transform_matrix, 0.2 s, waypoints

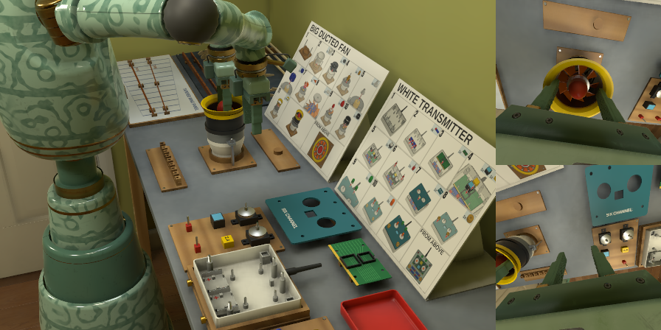R 389 -278 197, -1 0 -100, 2 -100 0, 48. L 381 -65 155, 0 -1 -100, -9 -100 1, 70. Base. Camera 1 -1579 859, 24 84 -49, 95 -29 -3
right matrix: 1.000 0.018 -0.007 0.389 0.018 -1.000 0.004 -0.278 -0.007 -0.004 -1.000 0.197; gripper: 0.048
left matrix: 0.996 -0.086 -0.003 0.381 -0.086 -0.996 -0.008 -0.065 -0.003 0.008 -1.000 0.155; gripper: 0.070
base: 0.000 0.000 0.000

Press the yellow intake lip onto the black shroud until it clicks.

right matrix: 1.000 0.002 -0.007 0.389 0.002 -1.000 0.000 -0.278 -0.007 0.000 -1.000 0.197
left matrix: 0.996 -0.085 -0.007 0.381 -0.085 -0.996 -0.004 -0.065 -0.006 0.005 -1.000 0.146; gripper: 0.080
